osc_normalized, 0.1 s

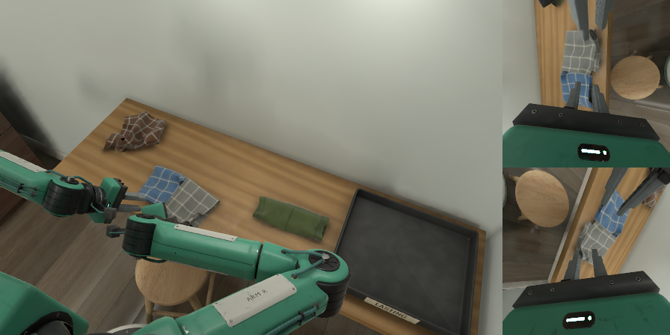R 451 -84 94, 55 18 -81, 68 48 56, 23. L 473 22 95, 53 -39 -75, -73 24 -64, 23. Base. Camera 116 -441 927, 56 20 -80, 34 -94 0

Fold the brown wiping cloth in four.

[-0.002, 0.004, 0.001, 0.000, 0.000, 0.000, 0.58, -0.002, 0.003, 0.001, 0.000, 0.000, 0.000, 0.59, -0.054, 0.147, -0.021]
